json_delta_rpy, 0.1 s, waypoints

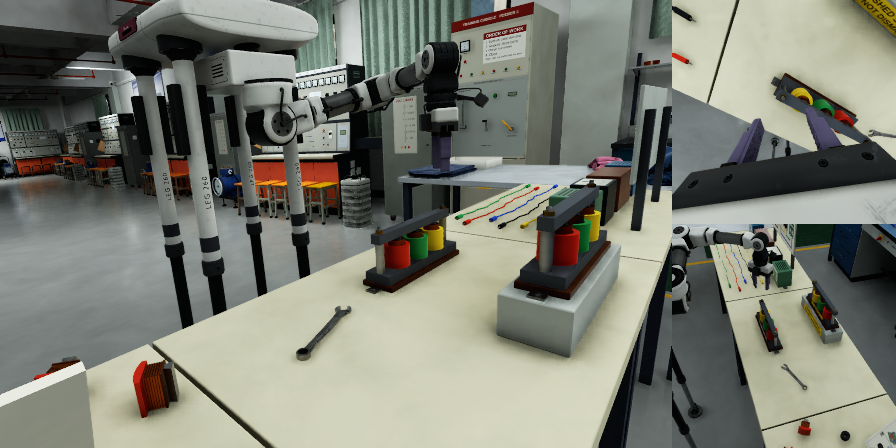R 628 175 212, 0 0 -100, 69 -73 0, 60. Base. Camera 1083 -609 312, -70 67 -25, 71 70 -7

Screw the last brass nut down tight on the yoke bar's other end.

{"done": true}
